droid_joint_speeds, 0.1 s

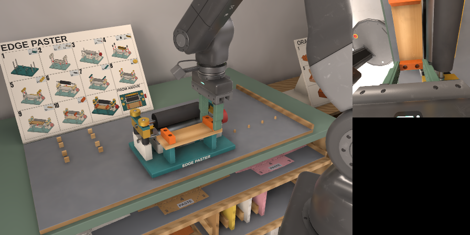R joints 17 32 109 0 40 -74, 402 -169 925, 0 0 -100, 84 -54 0, 49. Torso joints 486. Base. Camera 122 483 1319, 44 -76 -48, -87 -49 -4

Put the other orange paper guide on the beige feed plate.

[0.00, 0.00, 0.00, 0.00, 0.00, 0.00, 0.42, 0.000, 0.000, 0.000, 0.00]
